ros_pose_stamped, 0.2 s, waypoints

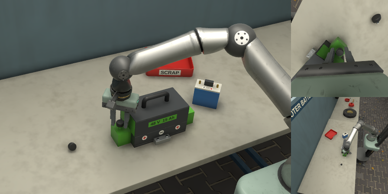R 463 448 926, 0 0 -100, 63 78 0, 33. Camera -519 916 1918, 68 -39 -63, -45 -89 6
pose: {position: {x: 0.4634, y: 0.4483, z: 0.9256}, orientation: {x: 0.335, y: 0.942, z: 0.002, w: 0.001}}
gripper: {position: 0.0326}

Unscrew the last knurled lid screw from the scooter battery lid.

pose: {position: {x: 0.4651, y: 0.4498, z: 0.9256}, orientation: {x: 0.520, y: 0.854, z: 0.001, w: 0.001}}
gripper: {position: 0.0392}
